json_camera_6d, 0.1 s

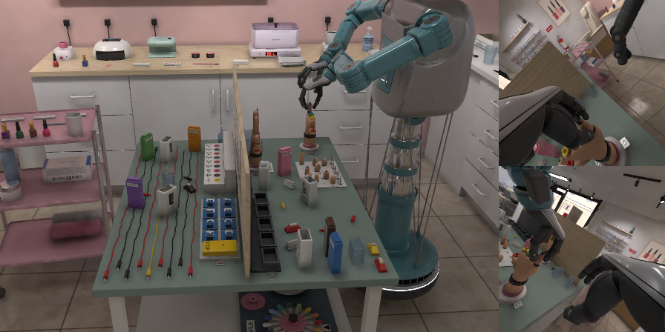R 262 -343 2261, -26 96 7, -82 -18 -54, 58, tips 15 10 124, 21 83 125, 4 83 125. L 252 -251 2143, -7 89 44, 100 3 8, 19, tips 14 -30 124, 22 -63 125, 4 -64 126. Base. Camera 921, 0 -89 -45
{"right": {"position": [0.262, -0.343, 2.261], "rotation": [0.512, 0.197, -0.836, -0.818, -0.183, -0.545], "gripper": 0.058, "thumb": [0.015, 0.010, 0.124], "index": [0.021, 0.083, 0.125], "middle": [0.004, 0.083, 0.125]}, "left": {"position": [0.252, -0.251, 2.143], "rotation": [-0.057, -0.447, 0.893, 0.996, 0.035, 0.081], "gripper": 0.019, "thumb": [0.014, -0.030, 0.124], "index": [0.022, -0.063, 0.125], "middle": [0.004, -0.064, 0.126]}, "base": [0.000, 0.000, 0.000]}

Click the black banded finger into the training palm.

{"right": {"position": [0.262, -0.343, 2.261], "rotation": [0.512, 0.197, -0.836, -0.818, -0.183, -0.545], "gripper": 0.058, "thumb": [0.015, 0.010, 0.124], "index": [0.021, 0.083, 0.125], "middle": [0.004, 0.083, 0.125]}, "left": {"position": [0.252, -0.255, 2.141], "rotation": [-0.066, -0.450, 0.891, 0.997, 0.013, 0.080], "gripper": 0.019, "thumb": [0.015, -0.030, 0.124], "index": [0.021, -0.063, 0.125], "middle": [0.004, -0.064, 0.125]}, "base": [0.000, 0.000, 0.000]}
